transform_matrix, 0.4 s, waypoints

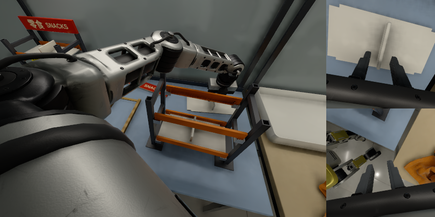R 348 -153 283, -11 20 -97, 91 -36 -18, 28. L 609 203 63, 13 10 -99, 63 -78 0, 41. Base. Head 45 49. Camera 95 55 529, 46 46 -75, 71 -71 0
right matrix: 0.390 0.915 -0.106 0.348 0.909 -0.363 0.204 -0.153 0.148 -0.176 -0.973 0.283; gripper: 0.028
left matrix: 0.768 0.628 0.126 0.609 0.620 -0.778 0.100 0.203 0.160 0.001 -0.987 0.063; gripper: 0.041
base: 0.000 0.000 0.000
head: 0.784 0.855

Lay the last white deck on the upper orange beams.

left matrix: 0.768 0.628 0.125 0.614 0.620 -0.779 0.100 0.206 0.160 0.000 -0.987 0.026
